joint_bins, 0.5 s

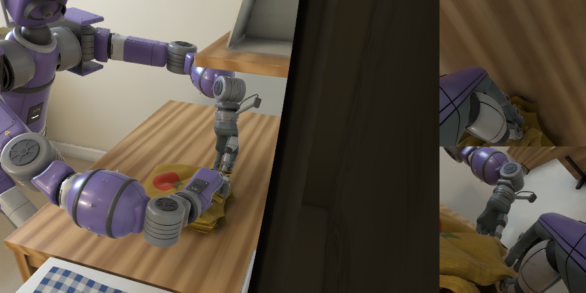R joints 100 22 -58 32 139 -77 -94, 656 -76 80, 7 65 -76, 8 75 66, 16, tips 15 29 124, 21 61 125, 4 61 125, -13 58 122. L joints 114 31 -84 73 97 -68 138, 640 42 70, 17 -87 -47, 5 -47 88, 0, tips 14 -37 125, 22 -50 126, 5 -50 127, -13 -47 121. Torso joints 325. Base. Camera 921 -706 592, -32 81 -49, 92 39 3

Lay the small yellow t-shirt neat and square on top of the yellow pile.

127 128 129 125 128 126 126 2 128 134 128 128 123 128 128 122 128 128 122 128 128 128 128 128 128 128 128 0 128 128 128 128 128 128 128 128 128 128 128 128 128 128 128 128
